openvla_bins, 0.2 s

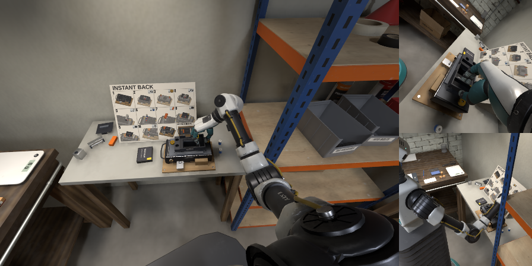R 9 35 767, -8 70 71, -99 -1 -10, 21, tips 14 28 124, 24 64 125, 7 64 125, -10 43 56, -22 42 51. Base. Head -26 46. Camera 1537, 0 -69 -72

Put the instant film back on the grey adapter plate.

128 128 128 130 127 129 16 128 128 128 128 128 128 128 128 128 128 128 128 128 128 128 128 128 128 128 128
